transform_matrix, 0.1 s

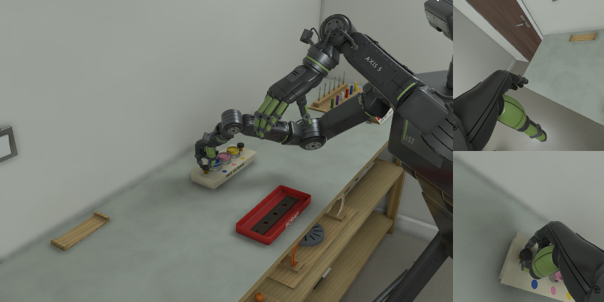R 553 -495 70, 0 -1 -100, 49 -87 1, 10, tips 15 29 124, 16 65 125, 6 43 66, -10 41 59, -21 40 53. L 533 44 451, 0 0 -100, -100 0 0, 96, tips 15 12 123, 21 -106 124, 4 -106 125, -13 -107 122, -28 -104 102. Base. Camera 965 909 885, -29 -84 -46, -95 33 0
right matrix: 0.872 0.490 0.004 0.553 0.490 -0.872 -0.005 -0.495 0.001 0.007 -1.000 0.070; gripper: 0.010; thumb: 0.015 0.029 0.124; index: 0.016 0.065 0.125; middle: 0.006 0.043 0.066; ring: -0.010 0.041 0.059; little: -0.021 0.040 0.053
left matrix: 0.000 -1.000 -0.002 0.533 -1.000 0.000 0.001 0.044 -0.001 0.002 -1.000 0.451; gripper: 0.096; thumb: 0.015 0.012 0.123; index: 0.021 -0.106 0.124; middle: 0.004 -0.106 0.125; ring: -0.013 -0.107 0.122; little: -0.028 -0.104 0.102
base: 0.000 0.000 0.000

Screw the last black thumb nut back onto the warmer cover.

right matrix: 0.999 0.050 0.000 0.553 0.050 -0.999 -0.006 -0.495 0.000 0.006 -1.000 0.070; gripper: 0.000; thumb: 0.016 0.037 0.122; index: 0.017 0.057 0.123; middle: 0.006 0.043 0.065; ring: -0.010 0.041 0.058; little: -0.021 0.041 0.052
left matrix: 0.000 -1.000 -0.002 0.533 -1.000 0.000 0.002 0.044 -0.002 0.002 -1.000 0.451
